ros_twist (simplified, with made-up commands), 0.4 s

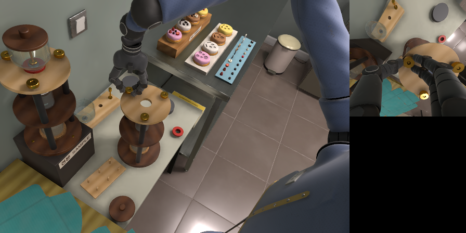R 774 20 1095, 0 0 -100, -72 -69 0, 19, tips 0 -22 177, 15 21 178, -15 19 178. Camera 298 517 1816, 29 -56 -77, -75 -64 18

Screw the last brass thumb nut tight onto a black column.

twist: {linear: {x: 0.004, y: -0.004, z: 0.000}, angular: {x: -0.01, y: 0.00, z: -1.90}}
gripper: {position: 0.004}
thumb: {thumb_x: 0.000, thumb_y: 0.000, thumb_z: 0.000}
index: {index_x: 0.000, index_y: 0.000, index_z: 0.000}
middle: {middle_x: 0.000, middle_y: 0.000, middle_z: 0.000}
